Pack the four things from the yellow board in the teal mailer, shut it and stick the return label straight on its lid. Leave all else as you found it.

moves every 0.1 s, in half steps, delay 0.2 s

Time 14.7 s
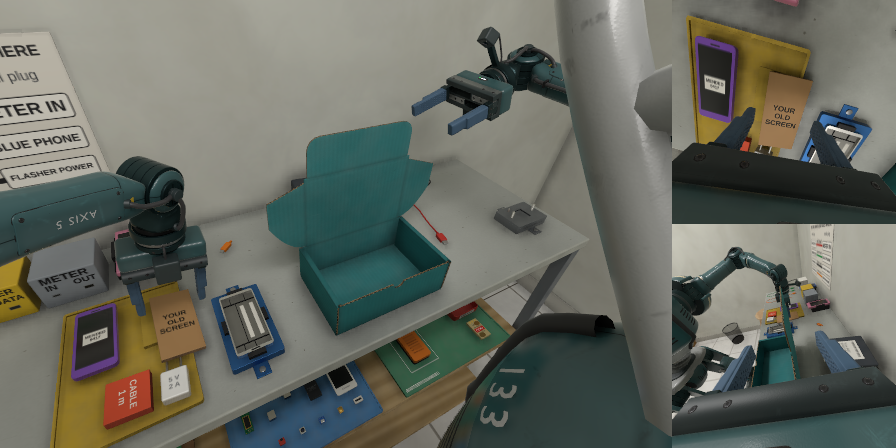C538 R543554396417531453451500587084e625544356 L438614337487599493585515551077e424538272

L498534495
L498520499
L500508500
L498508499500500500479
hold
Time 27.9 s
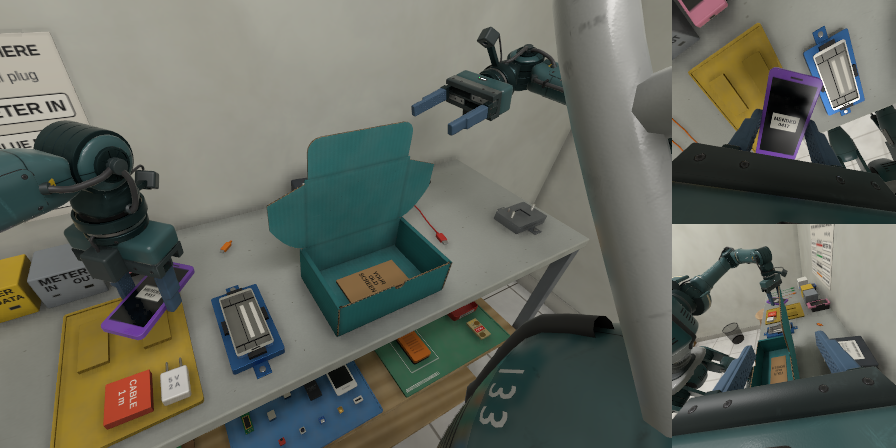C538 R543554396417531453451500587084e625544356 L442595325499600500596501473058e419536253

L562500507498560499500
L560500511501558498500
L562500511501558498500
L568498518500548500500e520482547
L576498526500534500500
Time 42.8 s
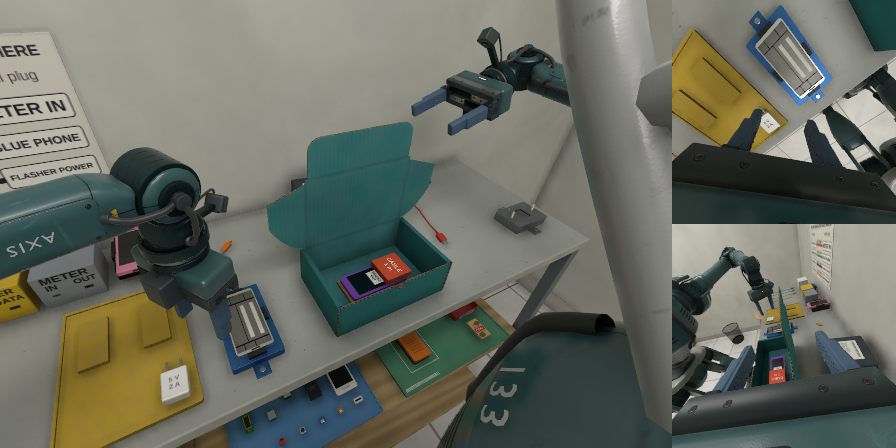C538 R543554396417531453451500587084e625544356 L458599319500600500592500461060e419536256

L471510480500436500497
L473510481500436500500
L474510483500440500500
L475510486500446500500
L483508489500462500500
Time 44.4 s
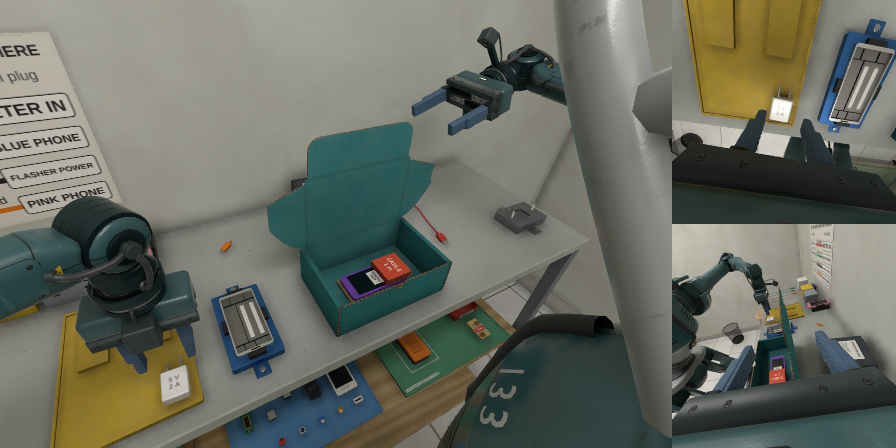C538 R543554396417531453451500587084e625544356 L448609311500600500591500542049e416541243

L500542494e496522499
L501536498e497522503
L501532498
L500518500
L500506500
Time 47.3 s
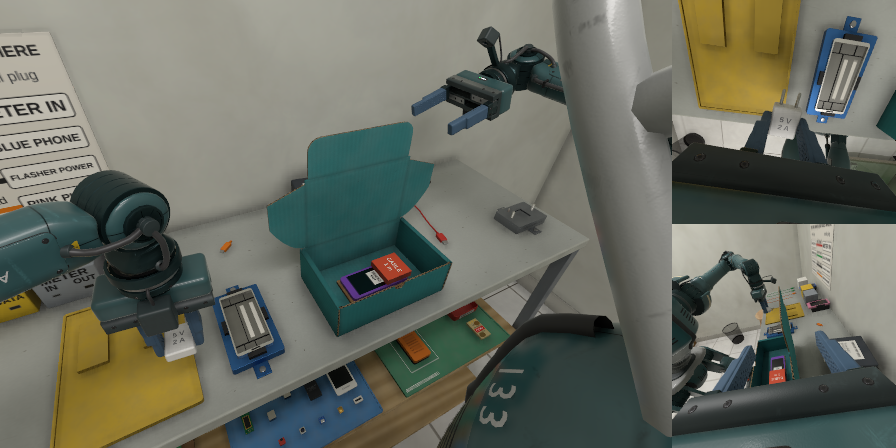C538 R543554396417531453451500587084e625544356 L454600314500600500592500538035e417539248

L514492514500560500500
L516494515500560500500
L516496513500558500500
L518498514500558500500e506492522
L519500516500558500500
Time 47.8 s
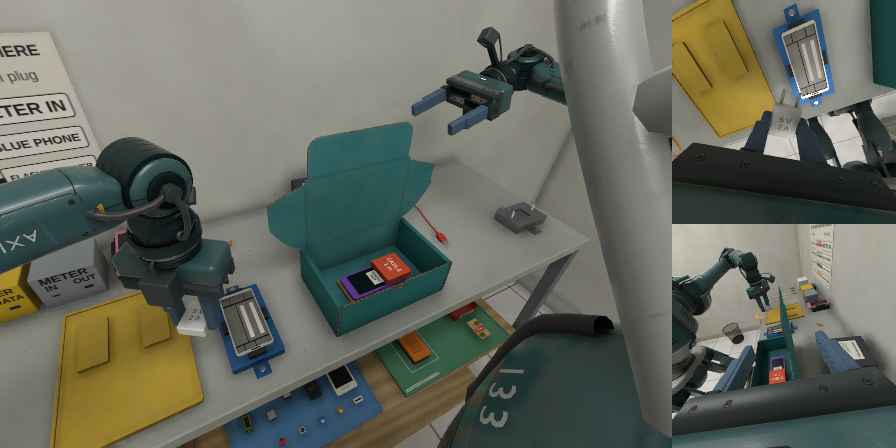C538 R543554396417531453451500587084e625544356 L459595318500600500599500486035e419537254

L521500519500558500500
L522500520500558500500
L526500521500560500500
L532500523500556500500
L545500533502544501500e521488549
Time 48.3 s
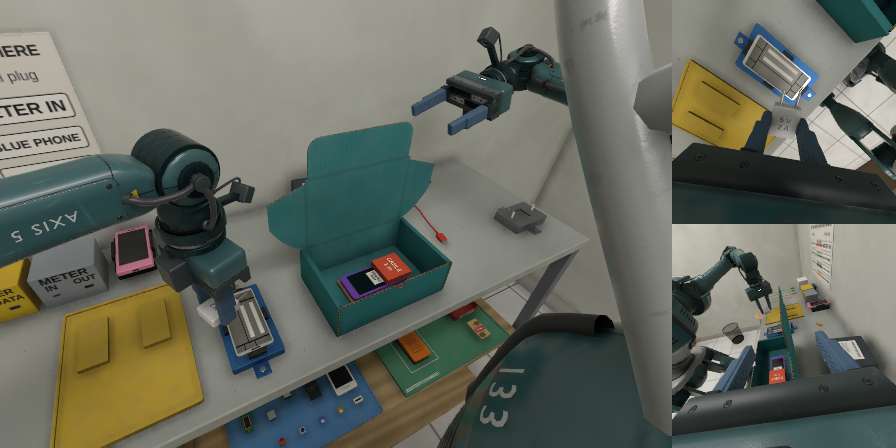C538 R543554396417531453451500587084e625544356 L464595322500600500579500439035e420536261

L560500543502528501500e534482567
L577498556500514500500e546484585
L590500566e560486594
L596500568
L597500566
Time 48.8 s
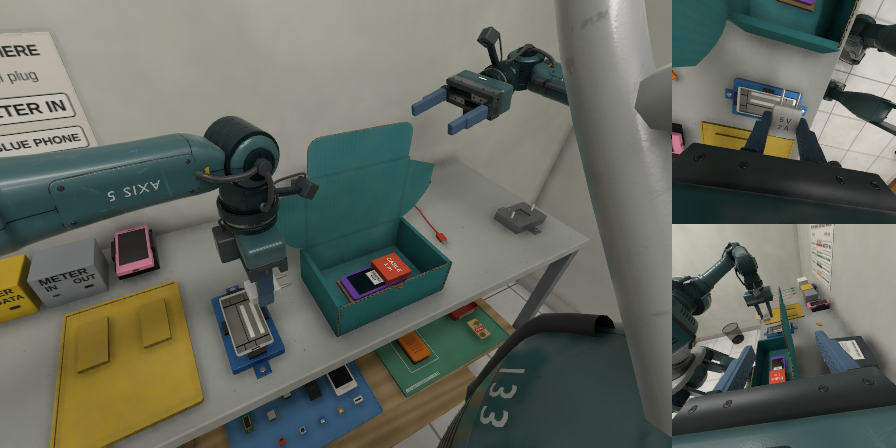C538 R543554396417531453451500587084e625543356 L479595333500600500548500412035e428533277

L597500566
L593500564
L579498555
L559498540
L532498523
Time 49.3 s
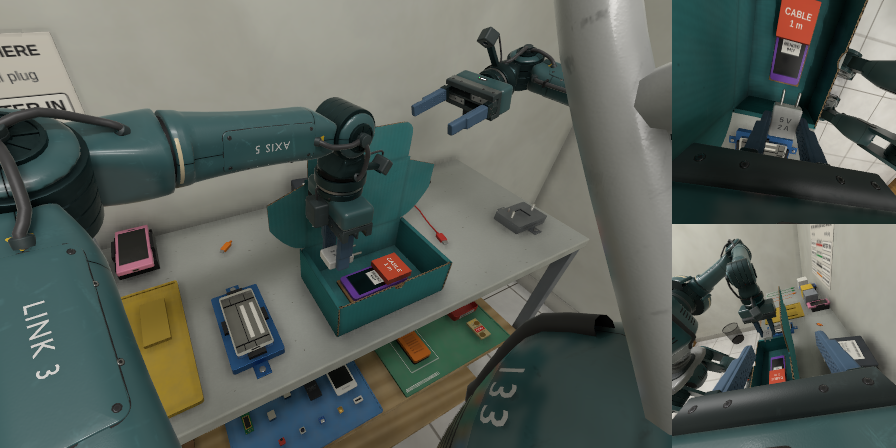C538 R543554396417531453451500587084e625544356 L506595351500600499548499412035e450532301

L510500508
hold
hold
L495524502
L493552506
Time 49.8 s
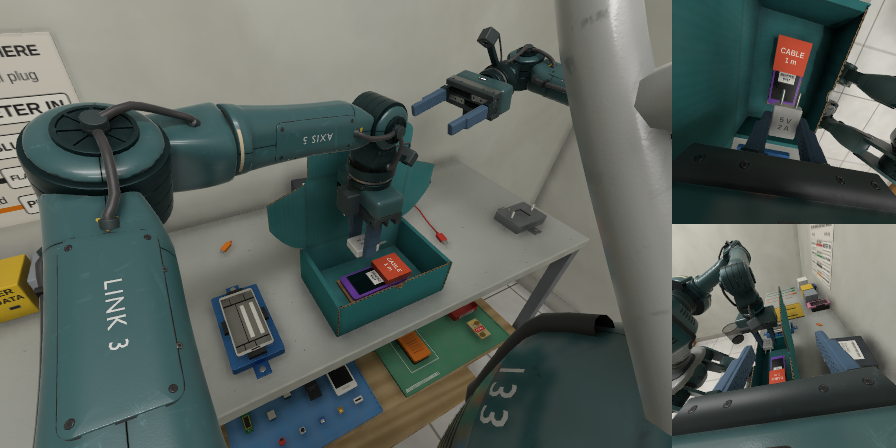C538 R543554396417531453451500587084e625544356 L514595356500600500548500412035e458533306

L494570504e501526509
L497578501
L500568500
L500554500
L500540500
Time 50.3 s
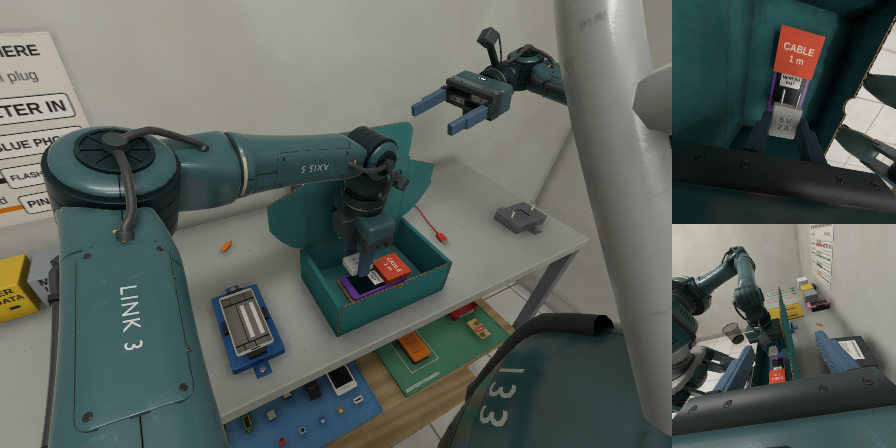C538 R543554396417531453451500587084e625544356 L513609357500600500548500412035e458539308

L500530500
L500516500
hold
hold
R493504497500500500486 L500502500499502502510
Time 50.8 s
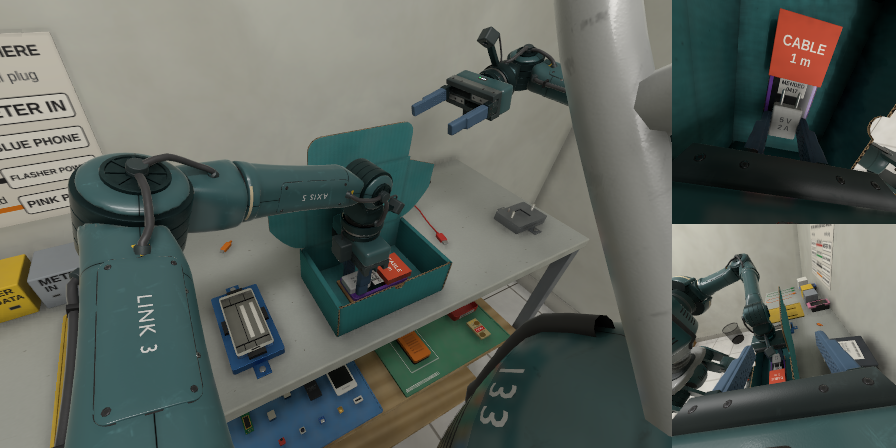C538 R543554396417531453451500587084e625544356 L513619357501600500548500412035e458544309

R483508493500500500472 L500496500
R481508495 L501472498
R481506493498500499470 L501440496
R481506493 L500414494
R481508493500500500475 L494400487
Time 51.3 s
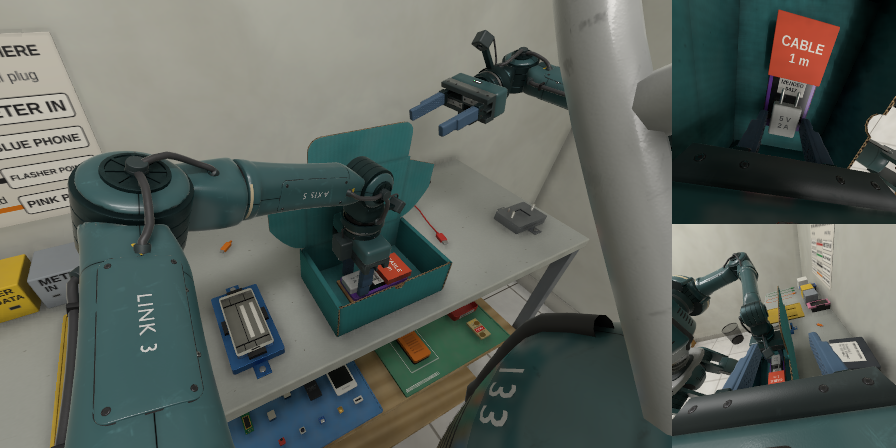C538 R540555395417531453451500587063e624544356 L513617357500600500548500412045e458543309

R481508493 L467408468
R480508492500498500485 L438424450
R477508489 L415446439
R475508486500500500492 L402466438501498498500e418484418
R474510483 L403478458503498493500e424498419
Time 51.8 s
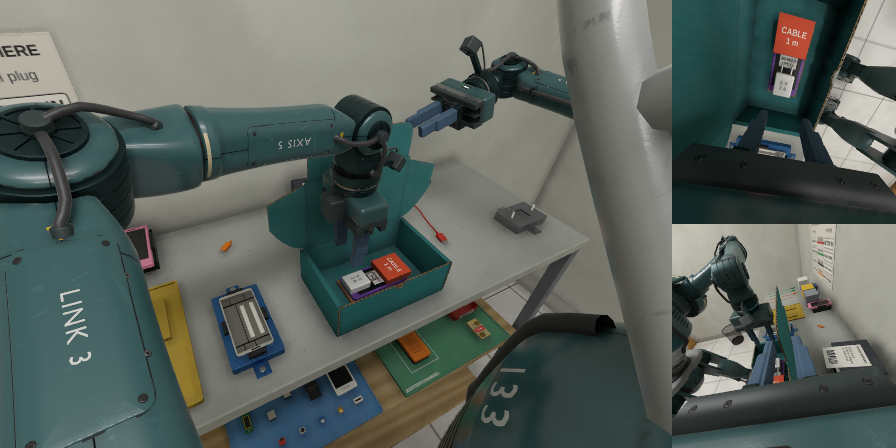C538 R535557393417531453450501587021e622545357 L506593350500600500548500412045e450531300

R476510484500500500487 L413482481506500485494
R486506492 L437486503516500470500
R497502497502500501500 L459490516526500455490
R504502489518500509500 L468490526530500445500
R510504480535502520500 L470488533530500445495
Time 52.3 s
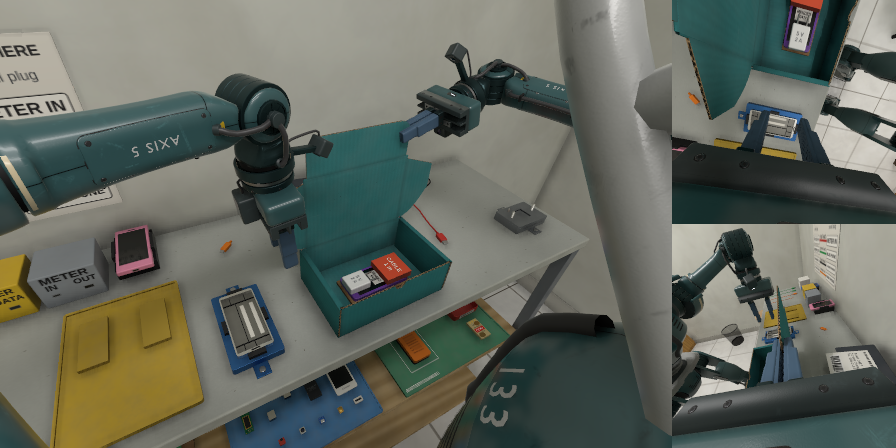C538 R529559389417531453450501587002e621545357 L483586342514599508548500412039e429533278

R516506476545502526500e563508475 L471486540532500446500
R518508475551500529500 L472486543531500448497
R516510476554500532500 L471486540528498451500
R514512480556502533500 L476488534522498459500
R514514480556502533500 L486492520513500477500
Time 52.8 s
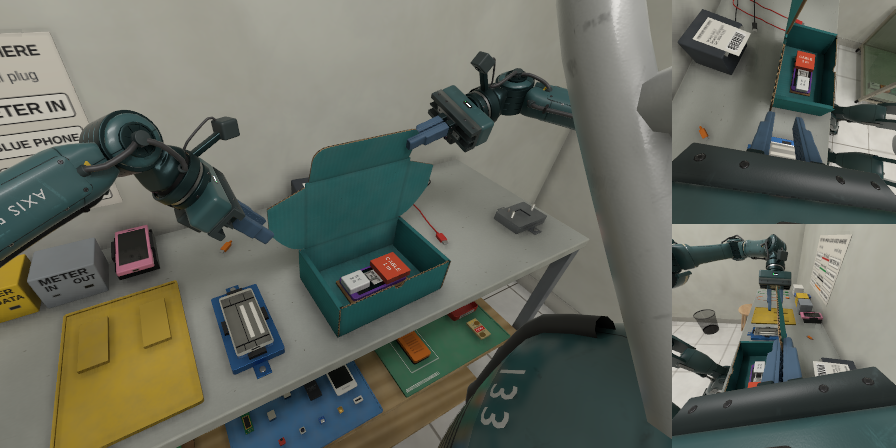C538 R532560384412529462454465581002e634548352 L475582352560573533549500413026e418551262

R514516482556500533500
R512518485556500533500
R511518487554500532500e528530479
R510520487554500532500e523524481
R509520488552500531500e517534483
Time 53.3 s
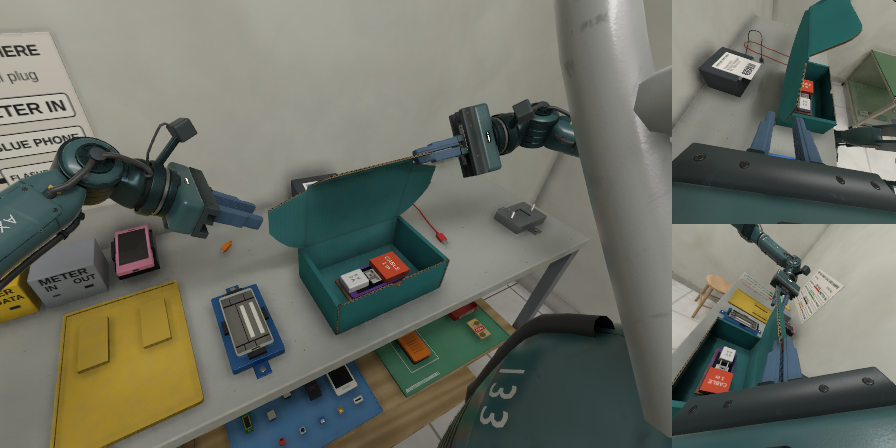C538 R535564378405518475472417549002e646557345 L472580356572556541549500413026e417557260

R505516493542500525500e509540488 Le501494498
R503512497531500519500e504546491
R501508496525500514500e497562490
R501508496524500516500e492580486
R501510496526500517500e483594483
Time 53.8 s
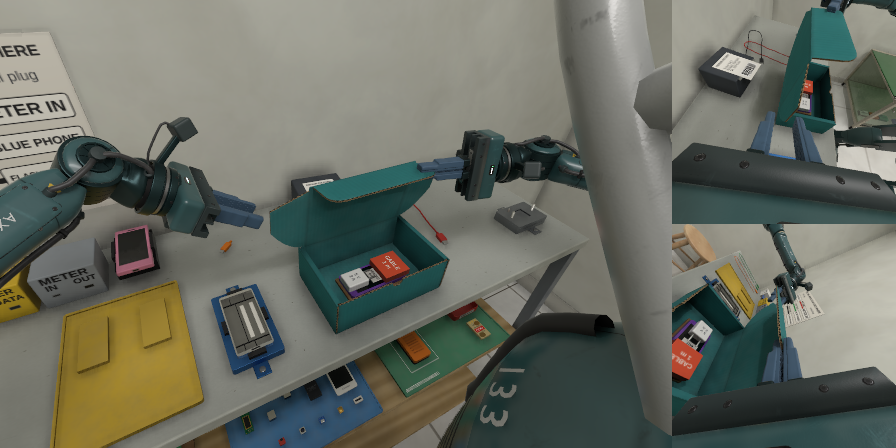C538 R537569376402505480493401512002e650567341 L472580356572556541549500413026e417556260

R503508499529500518500e470608478
R502510501531500521500e455618474
R504510501531502521500e435624468
R504510501529502520500e414622462
R504508501529502520500e387614460 L500500500
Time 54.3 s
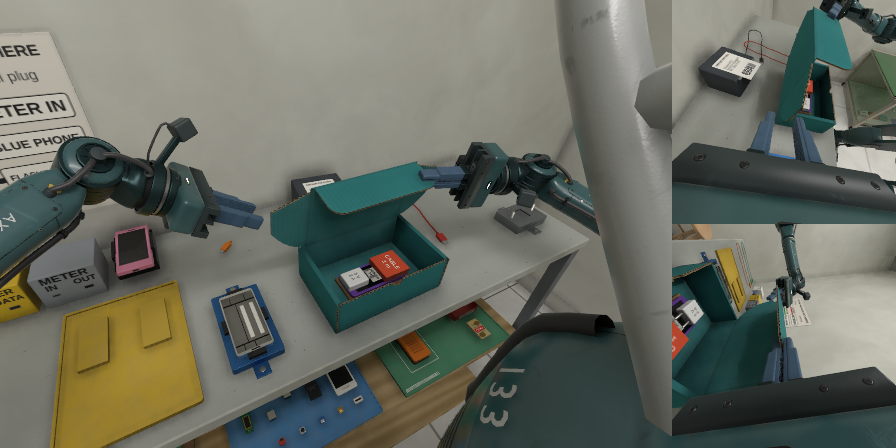C538 R537572374402496479508402484002e644593336 L472580356572556541549500413026e417556260

R501508503520502514500e380592466
R498500506496500500500e432540488
R496486505473500487500e491496512
R493478506461500480500
R493476508456498476500
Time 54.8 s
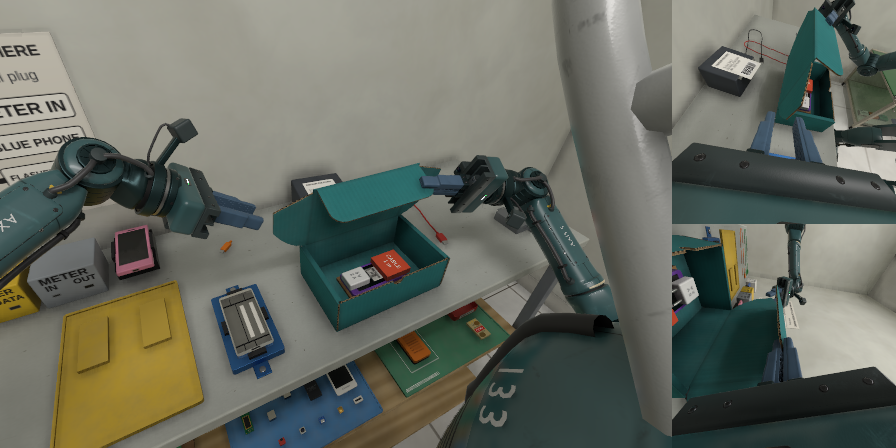C538 R537574375403490478517407468002e620617328 L472581356572556541549500413026e417556260

R493476508454498475500
R494476510452500475500
R493478512453500473500
R490480515455500474500
R489480517454500475500
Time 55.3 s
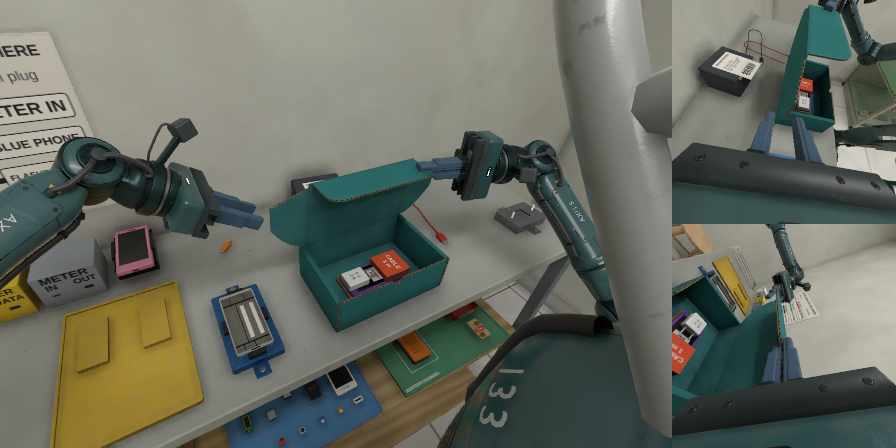C538 R536569377402502480496400506002e625608337 L472581356572556541549500413026e417556260

R489482517456500476500
R492484514461500478500
R494486510470500484514
R498492506483500493500
R499498502496500499500
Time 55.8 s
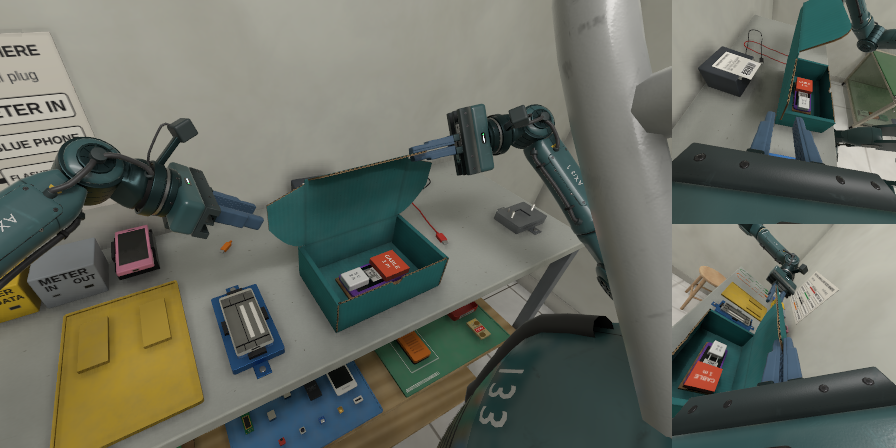C538 R533564382405519475471418550002e625595347 L472581356572556541549500413026e417556260

hold
R506500500502500501503
R531496508
R557490518500500500505
R582486526
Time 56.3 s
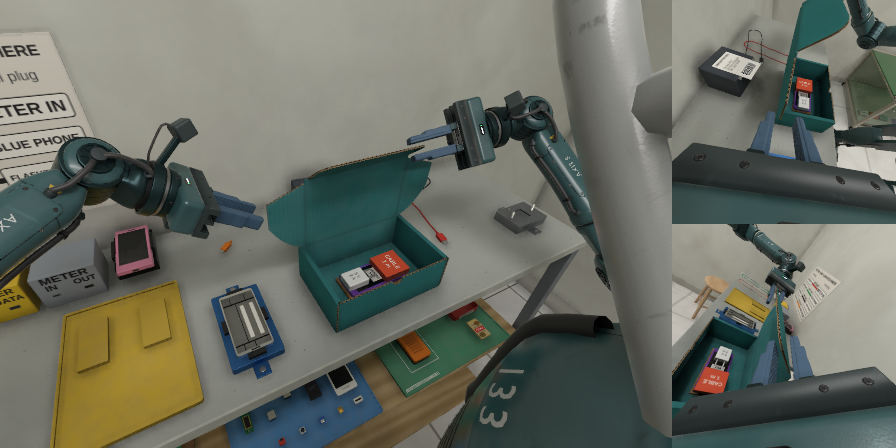C538 R533563383406520474468423555019e624594348 L472581356572556541549500413026e417556260

R588488532497500497500
R570504536490502487500
R543520534479504477500
R520530531469506469500
R507536531463506462503
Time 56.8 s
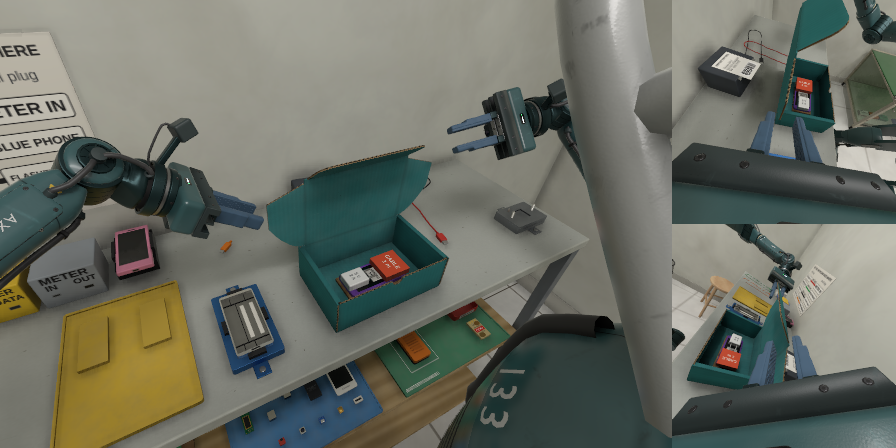C538 R553561390406523474466426558024e632588347 L472580356572556541549500413026e417556260

R499542530462506459500
R493546529463508458500
R493548529463508458500
R493544529464508460500
R494538526468506466500
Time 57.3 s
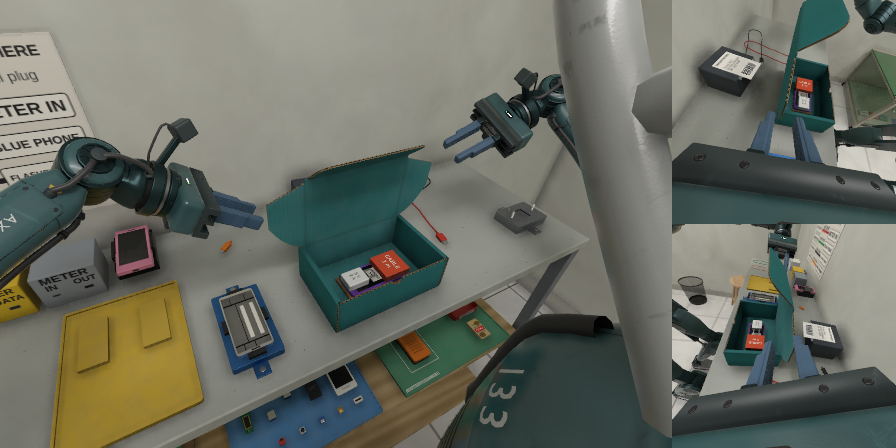C538 R556571398416544468451465580027e627579353 L472581356572556541549500413026e417556260

R495530517476504473500
R496516509488502487500
R499504504498502495500
hold
hold
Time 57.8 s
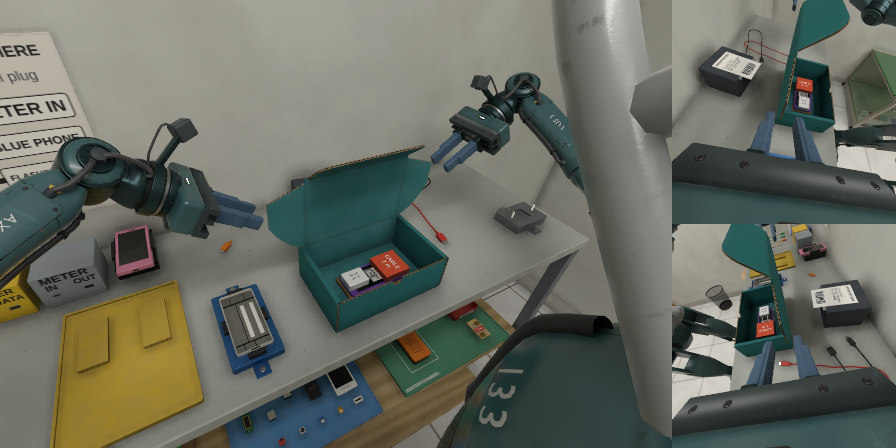C538 R555580404428555458450501587027e616572358 L472581356572556541549500413026e417556260

R486514492499500502497 L515510510
R470528484501500503494 L530522522500500500494
R461532480 L535528527
R461530478500502500492 L534526524503500499487
R465528480 L532524521
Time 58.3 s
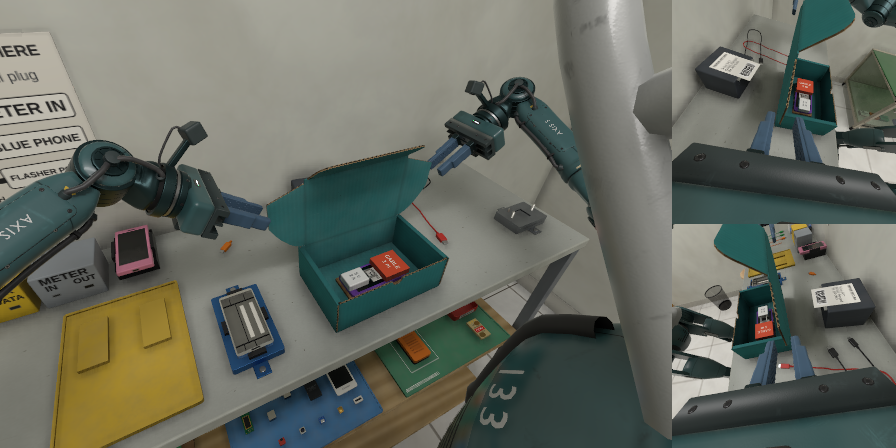C538 R551583402428556459451500587021e616575358 L475583359572556540549500413025e418557263

R469526481500500500494 L531524519500500500495
R470524484 L528522517
R475520486500502500500 L525520514499498502500
R487512489505516493500 L516512504495486507500e499478504
R501506492508530484500 L506506496490472513500e497454492
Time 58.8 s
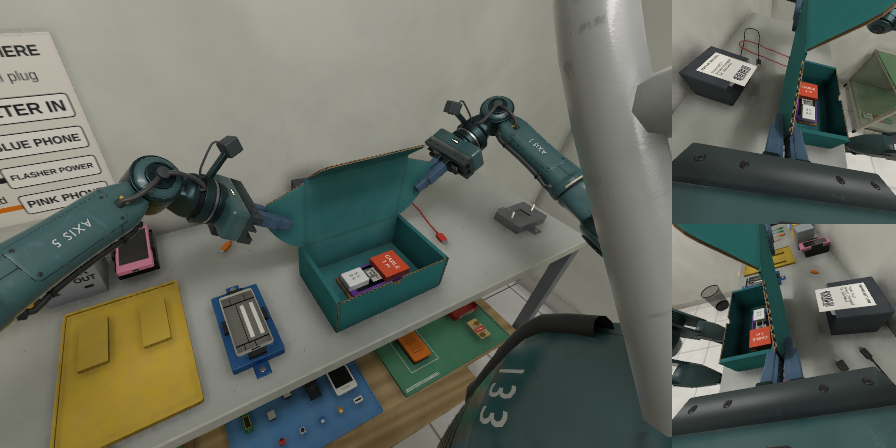C538 R542590397428556459451500587004e616581356 L483589364572556541549500413004e421560270

R507502492508538480500e550506481 L502502490486462518500
R507504494506542479500 L504504491484456519500e505430498
R506504491504546480500 L506502491483454515500e513426505
R504502491502548484500 L507500492486452509500e519428512
R503502488501548487500 L507500492489450506500e520442514
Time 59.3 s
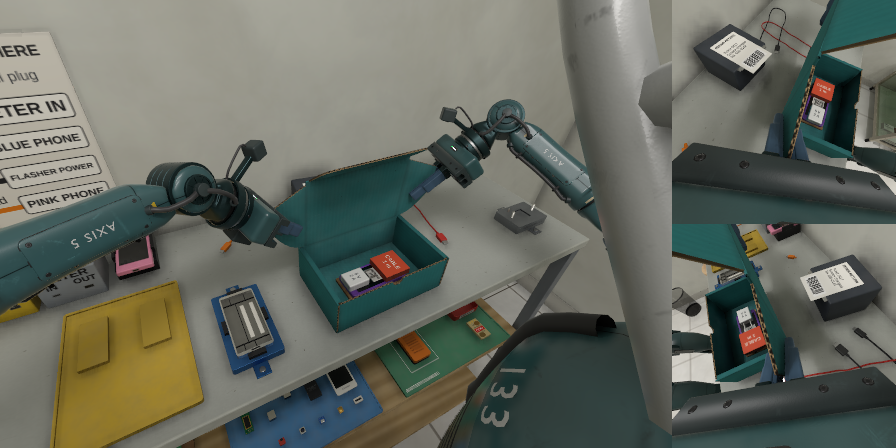C538 R541593395429569483477500597005e626583352 L486592363551569551570500429005e421548270

R501502487499550491500 L509500495492448503500
R498500488498550495500 L510500495496448500500
R498500488498550499500 L512500498500448500500
R496500488499552504500 L513500501502446501500
R494500489500552506500 L514498501504446500500e535482548
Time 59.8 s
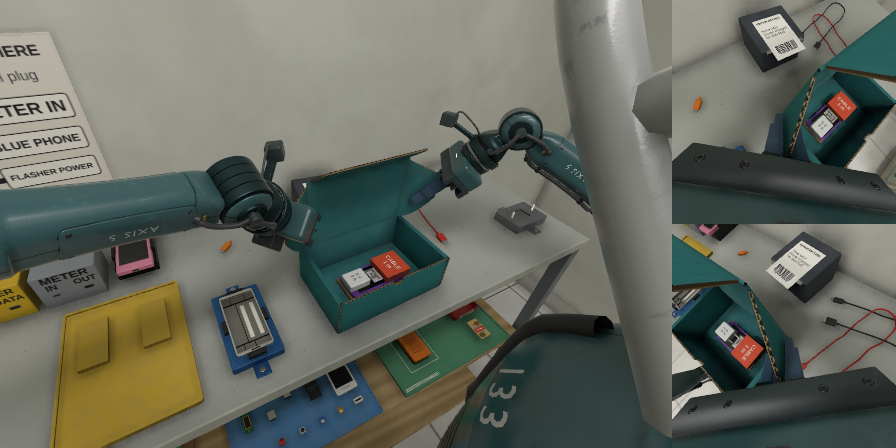C538 R541594392437576515523499597005e635581348 L488593361521576561595500468005e426534274

R491500490503550508500 L514498503511450500500e540484550
R490498492506550511500 L513496505514450501500
R490498494510550513500 L512496507516448502500
R489498496511550511500 L512496507516448502500
R489498496511546511500 L510496506516454504500
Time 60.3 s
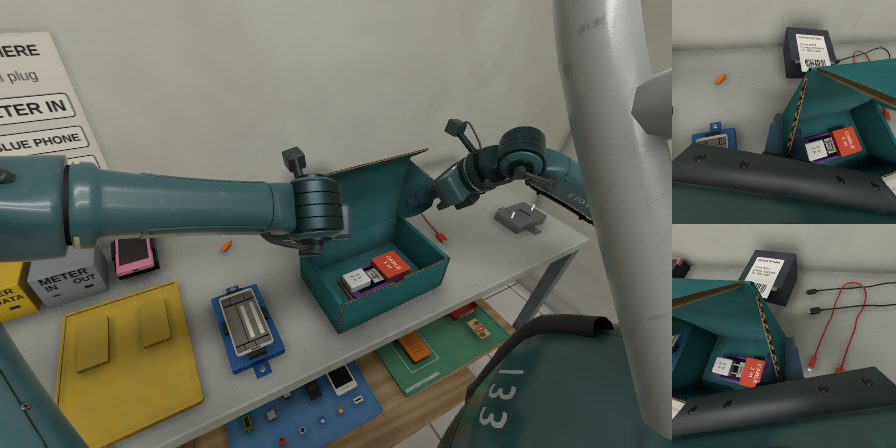C538 R540593389448571547566499575004e636583347 L491592362488572569599501517005e436530287

R491500496508534507504 L509498506511466504503e552498544
R498502499500502500500 L504500501500496500500e510498508
R504504501491472494500 L497502497491528496504e463498468
R507506503487454489500 L493504495485546494500
R509504506488444487510 L490504494483554495507
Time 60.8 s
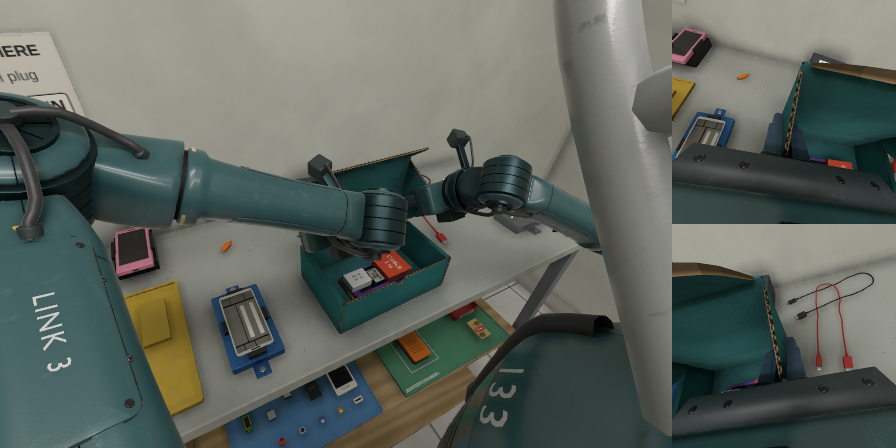C538 R538593388462563568587499549008e629587349 L493592363462563568588501548007e448529298

R510502508489442489500 L489504496484558498500
R513496510493444491506 L488500493486558499504
R523480501495456491500 L488482480490544498500e463492436
R535462494496470494503 L488462465494530500504
R548446487499482497500 L489444453496518500500
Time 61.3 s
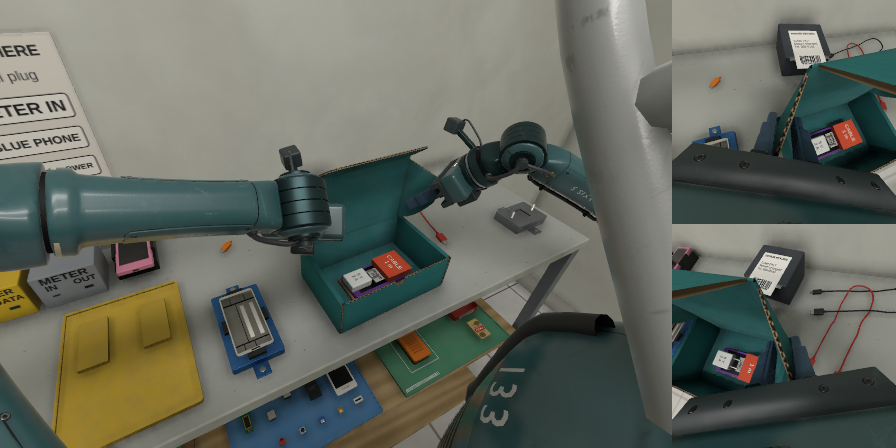C538 R541593390442574534551500586023e638581347 L490592361501574567600501498022e431531281

R554436483501490498500 L486436447497508501500
R551438490501488498500 L483438450500512500500
R543448504500480500500 L474450462500522500500
R530470522499464502500 L465470486500538500500
R516490536501448503505 L462490504503552499505
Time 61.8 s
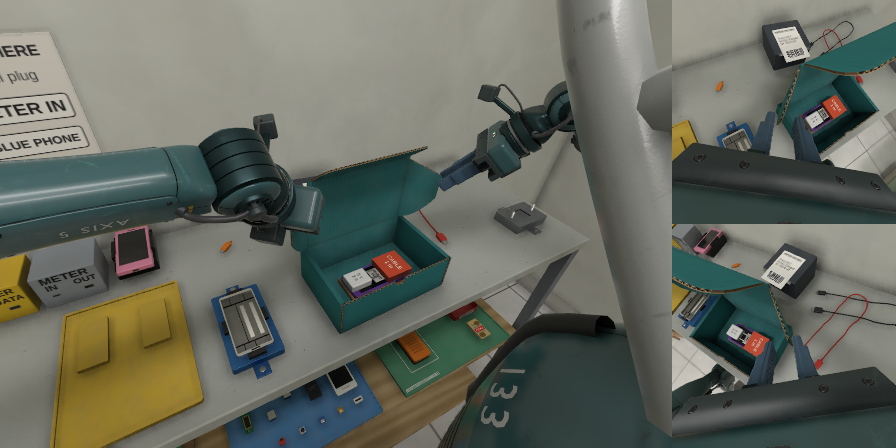C538 R552580387439576523535500594026e645573344 L487579350512576564598500481026e424527263

R502506544500442506500 L461508517505558498500
R496516543501442509513 L463518522508558497516
R491526539498444516500 L470524527513556490500
R488528536493448523511 L476528529515554482511
R486532531493456523500 L483530528515548482500
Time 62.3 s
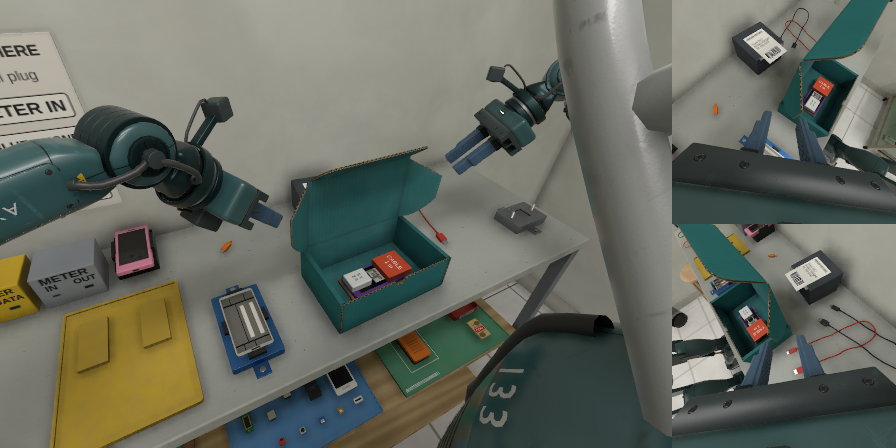C538 R557576396432573491488501599039e636573350 L476575350543573553578499438039e418539254

R486528525495464517500 L489528522517538485500
R490518513498478510500 L495516513510522491500
hold
L503498499
hold
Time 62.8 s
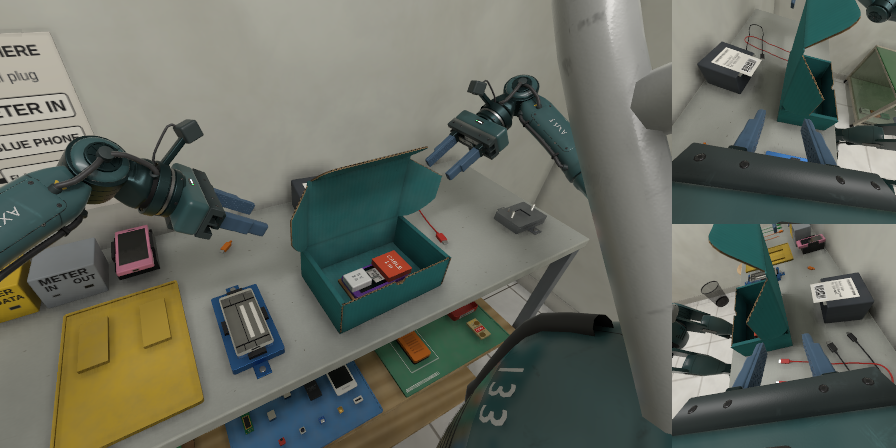C538 R554583403429559460451500587050e618573358 L472582357571558540549499413050e417552261

R496502499500500500497 L504502501500500500497
R475504488495498507500 L527504513504500495500
R453508473492496514500 L553508523507500488500e506512524
R449512461490496515500 L564514523508500484500e506512522
R454510454490498515505 L568512518510500485504e506518522
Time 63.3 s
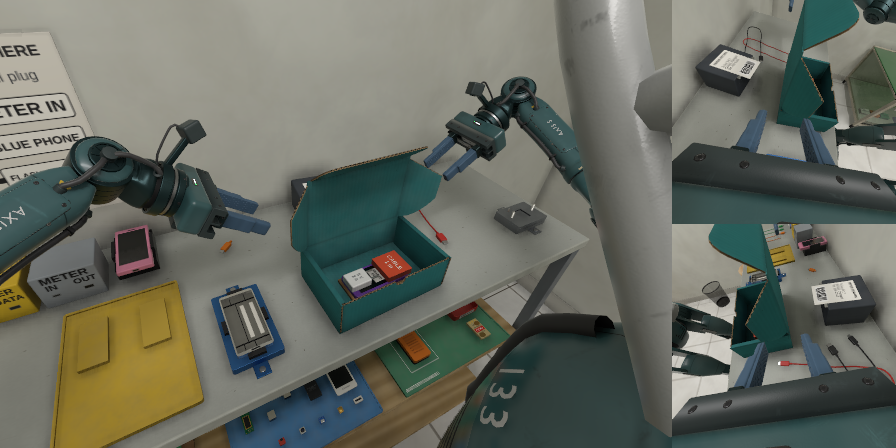C538 R552583402429557459450500587047e617575358 L475582358572557540549500413047e418553262

R458506453492498514500 L565506515510500487500
R460500459493500512495 L559500514507500488495
R460500465494500510500 L551500518506500490500
R461500474494500510482 L543500521506500490483
R462500481494500509500 L535502525506500491500
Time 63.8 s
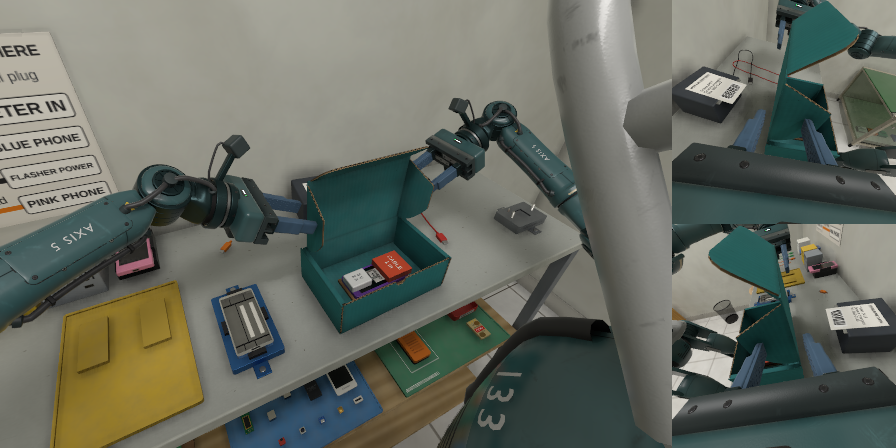C538 R539585391423543454448500586052e617585354 L492584363579544544549500413052e420558269

R466500487496500505488 L529502524504500495488
R469500492497500503500 L523500524501500496500
R471500493499500502484 L517500522501500498483
R475500499499500502500 L513500522
R477500504500500500492 L507500520500500500492
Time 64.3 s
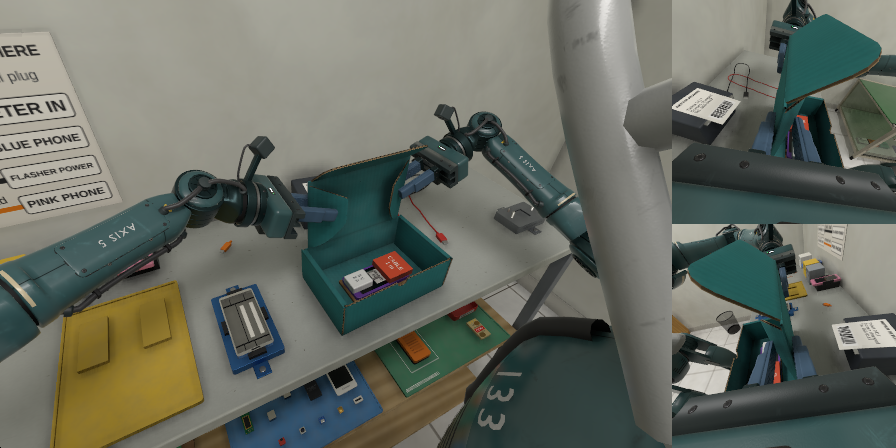C538 R529585386420536452448500586024e614589354 L501584369581536545549500413024e423561276

R486502503500500500490 L504502512500500500495
R488502497 L509502506501500498495
L509502504500500500495
L509502504500500500500
hold
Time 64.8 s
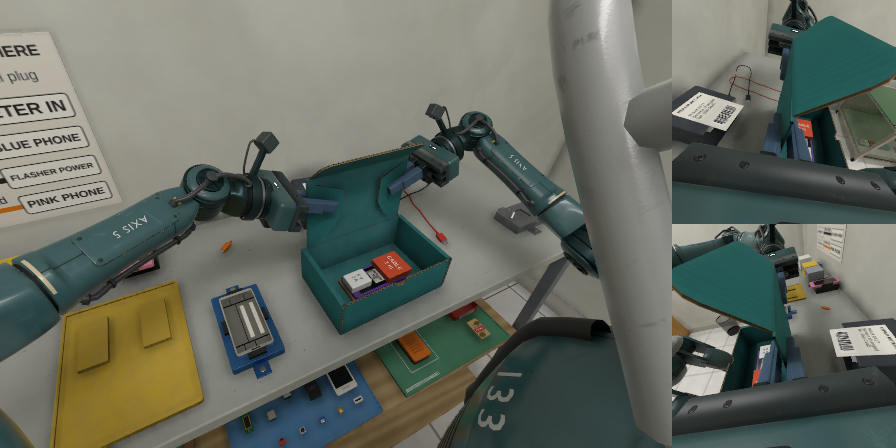C538 R526585387420536452448500585008e611588355 L502584372582536545549500413009e425562279

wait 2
R491502494500502500510 L510502502500500500510
R495502491500502500509 L510502497
R504502495500502500521 L506502491500500500522
R510500495 L501500487
R513500494500500500522 L497500486500500500522
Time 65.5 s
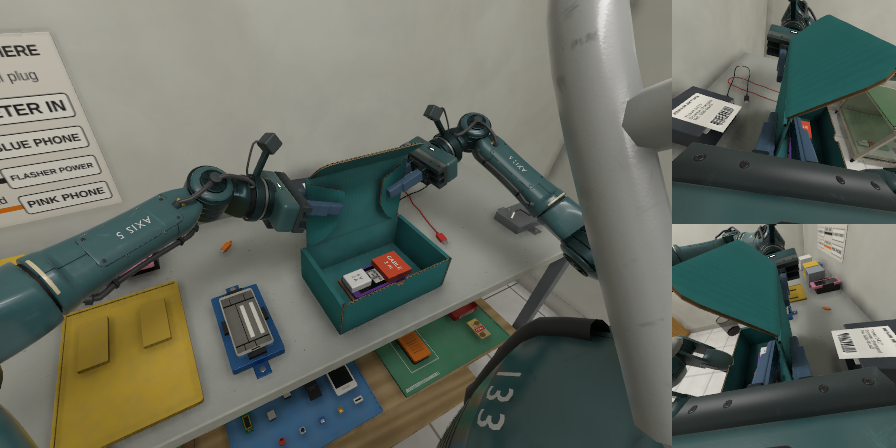C538 R525585386420536452448500586019e611589354 L503584372582536545548500412024e425562279

R519500501501500498500 L485500479499500502500
R525500508501500496514 L472500474498498506514
R534500513501500496500 L459500469494498509500
R540500518504500495506 L447500464494500510500e481472460
R552498527508500490500 L431494458492500516500e481466450
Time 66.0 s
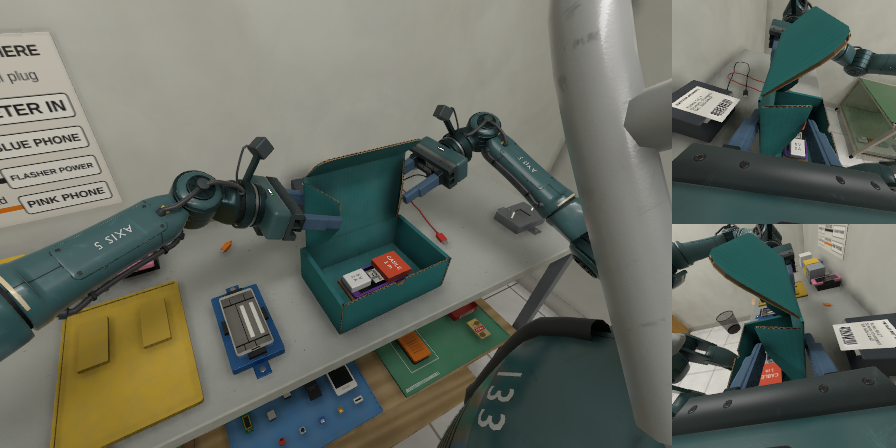C538 R530585386420537452448500586054e614589354 L500584367581538545549500413059e422561274

R561496537508500484500 L421490454489500523508
R565496543508502480500 L441486464489494534500
R559494542506506479491 L471482476494490547510
R534496535492518476500 L490478481498486555500
R505498521481530471487 L495476485499484558511
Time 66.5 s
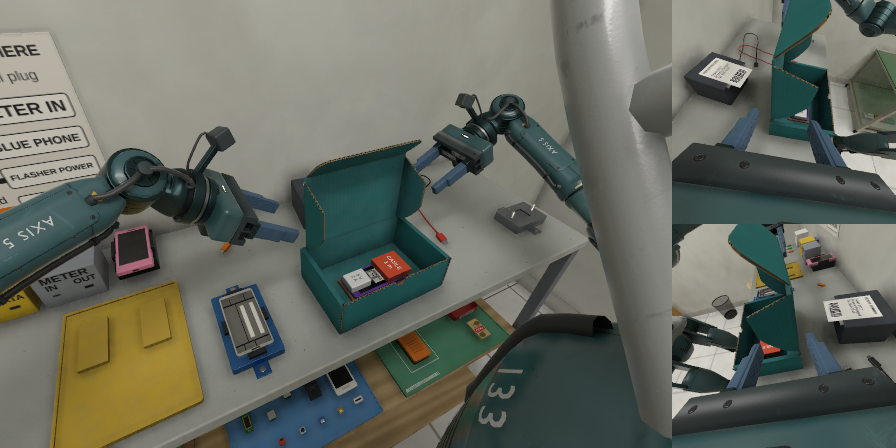C538 R546584395426550456450501586060e619581355 L482582356568559544551505414072e418551262

R490500515476536469500 L496474488499484558500
R490502515475538471493 L498474488499484558511e535412520
R492502516475538471500 L499474491501482558500
R492502514475536471492 L501476492501482558511
R490500513475536471500 L502478494499484558500
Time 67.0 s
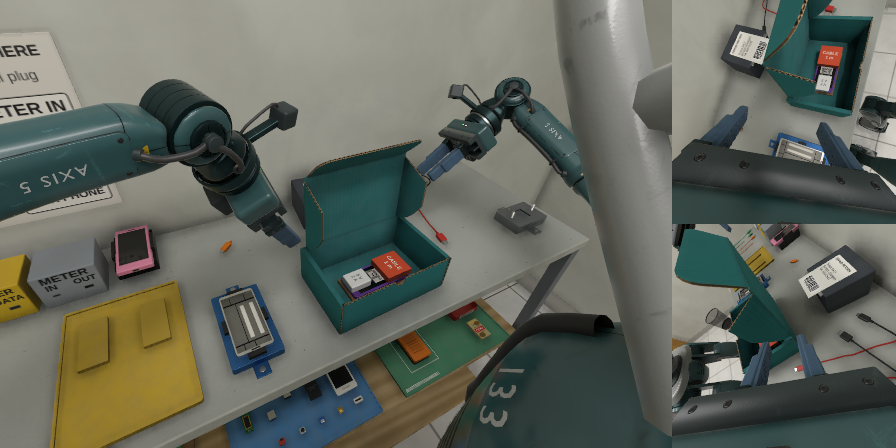C538 R547584401430563467482529594036e620575357 L481575352520584550552535422098e423529263

R490500513475536471492 L510478497500484556504
R492502514477536472500 L538474508500488539500
R492502514477538472493 L568472523499494519500e585452557
R492502514475538471500 L589482541499498508500e588470565
R493502512475536471494 L599494554e590488572
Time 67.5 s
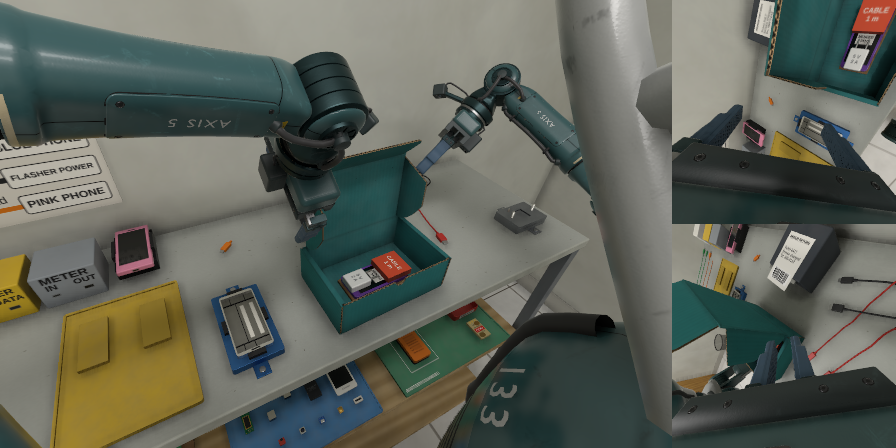C538 R545584405439574474525550583016e616570359 L487569352474582551541557429110e442510276

R493502512475536471500 L601502559e591500570
R493500512475536471494 L598500556
R494500510478532474500 L585500546
R494500509483528478500 L564500538
R497500503490516487500 L534500522
